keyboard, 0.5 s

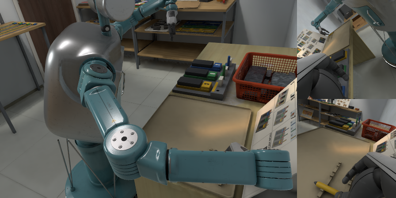R 149 518 425, -42 88 22, 46 0 89, 11, tips 15 28 124, 16 65 125, 6 44 75. L 93 403 1272, 1 100 0, -2 0 100, 29, tips 15 -16 124, 15 -77 126, 6 -43 74. Base. Camera 1317, -5 54 84, 100 9 0

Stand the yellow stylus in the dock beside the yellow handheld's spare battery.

R> f20 s1 x1 thumb 0 2 0 index 0 -1 0
